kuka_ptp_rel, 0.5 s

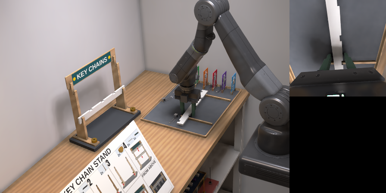R joints 9 49 96 0 35 78, 506 -136 24, 0 0 -100, -100 -5 0, 42. Torso joints 489. Base. Camera -242 1352 1107, 47 -72 -51, -86 -51 -8

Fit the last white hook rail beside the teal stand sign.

PTP_REL {A1 0.06, A2 0.14, A3 -0.14, A4 0.04, A5 0.16, A6 -0.08}
GRIP(18.8)
